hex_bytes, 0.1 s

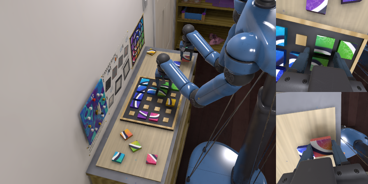R 259 1245 1552, 0 100 1, 97 1 -24, 50. L 91 1241 1293, 4 99 13, 97 0 -26, 67. Base. Camera 1299, -4 71 71, 100 6 0

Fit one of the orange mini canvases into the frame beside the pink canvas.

6C078D7EB81A7FB6E48666C17C17CF80F7F877B485800800800
